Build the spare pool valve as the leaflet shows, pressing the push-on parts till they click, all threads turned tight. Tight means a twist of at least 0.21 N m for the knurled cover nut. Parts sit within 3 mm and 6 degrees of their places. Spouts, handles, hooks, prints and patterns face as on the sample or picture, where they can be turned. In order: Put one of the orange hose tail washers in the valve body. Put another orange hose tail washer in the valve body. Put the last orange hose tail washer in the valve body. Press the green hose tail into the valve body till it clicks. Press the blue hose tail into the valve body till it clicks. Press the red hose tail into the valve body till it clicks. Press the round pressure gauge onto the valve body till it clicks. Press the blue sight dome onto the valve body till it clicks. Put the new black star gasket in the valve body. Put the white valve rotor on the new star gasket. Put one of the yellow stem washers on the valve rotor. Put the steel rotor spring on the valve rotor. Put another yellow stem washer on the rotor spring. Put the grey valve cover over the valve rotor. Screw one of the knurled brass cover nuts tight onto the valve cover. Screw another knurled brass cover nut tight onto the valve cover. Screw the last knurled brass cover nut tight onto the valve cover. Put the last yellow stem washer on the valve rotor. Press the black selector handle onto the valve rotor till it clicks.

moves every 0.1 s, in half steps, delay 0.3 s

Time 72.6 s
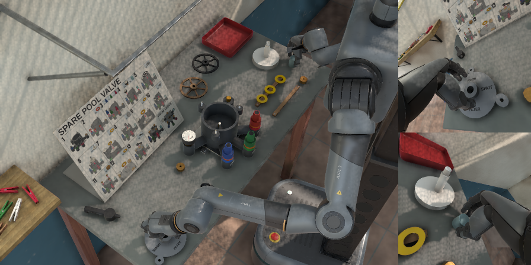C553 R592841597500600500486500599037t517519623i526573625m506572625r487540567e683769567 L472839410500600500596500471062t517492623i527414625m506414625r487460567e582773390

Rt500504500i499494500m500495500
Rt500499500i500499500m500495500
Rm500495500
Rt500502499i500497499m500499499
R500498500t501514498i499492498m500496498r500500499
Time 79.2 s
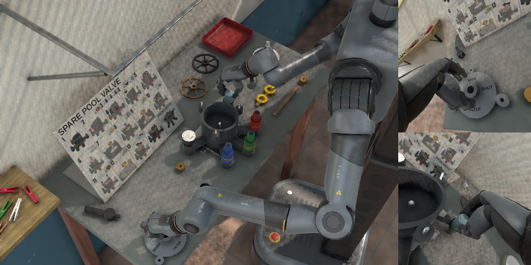C553 R525828540497600497411498546024t515523624i525565626m506563625r486543557e628791573 L472839410500600500596500471062t517492623i527414625m506414625r487460567e582773390

R502498500t500497499i501506499m500507499r500499501
R502482502t501493499i501510499m500511499r500499505
R497466508t501495500i501508499m500509500r500499505
R490460531t501499501i500504500r500499505
R482466555t501502501r500499505
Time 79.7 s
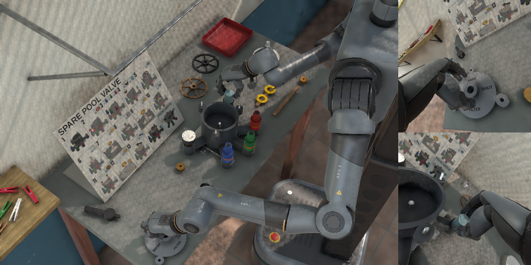C553 R525827541497600497411499546037t516518623i526572625m506571624r487542558e628790573 L472839410500600500596500471062t517492623i527414625m506414625r487460567e582773390

R482486555r500499504
R485504541i500499500r500499503
R493508522
hold
hold
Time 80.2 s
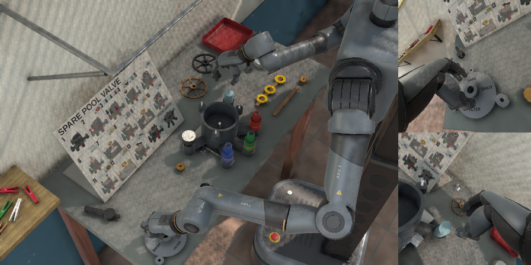C553 R521821552497600497411499545042t517517624i526576625m506575625r487541566e627789577 L472839410500600500596500471062t517492623i527414625m506414625r487460567e582773390

hold
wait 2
Rt500499500i500502500m500499500
Rt500493501i501509502m500490495
Rt500482501i502519502m500478480
Rt500475499i502524499m500472462
